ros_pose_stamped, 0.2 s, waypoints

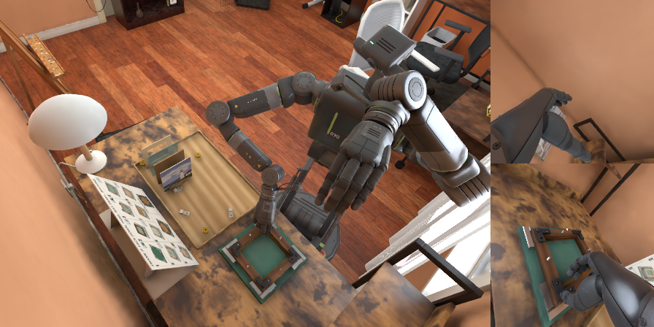R 390 -98 70, 0 1 -100, 92 40 1, 30, tips 16 24 124, 24 69 126, 6 70 125, -10 40 66, -22 39 60. L 569 39 710, 59 0 -81, -81 0 -59, 96, tips 15 12 123, 21 -106 124, 4 -106 125, -13 -107 122, -28 -104 102. Base. Camera 893 35 1145, -53 -27 -81, -56 82 8
right_pose: {position: {x: 0.3903, y: -0.0980, z: 0.0703}, orientation: {x: 0.546, y: 0.838, z: 0.004, w: 0.000}}
right_gripper: {position: 0.0302}
right_thumb: {thumb_x: 0.0155, thumb_y: 0.0243, thumb_z: 0.1241}
right_index: {index_x: 0.0237, index_y: 0.0694, index_z: 0.1256}
right_middle: {middle_x: 0.0062, middle_y: 0.0695, middle_z: 0.1252}
right_ring: {ring_x: -0.0098, ring_y: 0.0400, ring_z: 0.0660}
right_little: {little_x: -0.0216, little_y: 0.0388, little_z: 0.0598}
left_pose: {position: {x: 0.5686, y: 0.0385, z: 0.7098}, orientation: {x: -0.673, y: 0.672, z: -0.217, w: 0.219}}
left_gripper: {position: 0.0960}
left_thumb: {thumb_x: 0.0150, thumb_y: 0.0120, thumb_z: 0.1231}
left_index: {index_x: 0.0211, index_y: -0.1057, index_z: 0.1242}
left_middle: {middle_x: 0.0040, middle_y: -0.1062, middle_z: 0.1253}
left_ring: {ring_x: -0.0126, ring_y: -0.1069, ring_z: 0.1215}
left_little: {little_x: -0.0282, little_y: -0.1044, little_z: 0.1022}
base: {forward: 0.0000, left: 0.0000, turn_left: 0.000}

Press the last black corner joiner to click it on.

right_pose: {position: {x: 0.3886, y: -0.0992, z: 0.0563}, orientation: {x: 0.543, y: 0.840, z: 0.005, w: 0.000}}
right_gripper: {position: 0.0301}
right_thumb: {thumb_x: 0.0153, thumb_y: 0.0248, thumb_z: 0.1240}
right_index: {index_x: 0.0237, index_y: 0.0696, index_z: 0.1256}
right_middle: {middle_x: 0.0061, middle_y: 0.0683, middle_z: 0.1253}
right_ring: {ring_x: -0.0096, ring_y: 0.0400, ring_z: 0.0650}
right_little: {little_x: -0.0211, little_y: 0.0388, little_z: 0.0586}
left_pose: {position: {x: 0.5658, y: 0.0391, z: 0.7098}, orientation: {x: -0.672, y: 0.673, z: -0.215, w: 0.219}}
base: {forward: 0.0009, left: 0.0004, turn_left: 0.000}
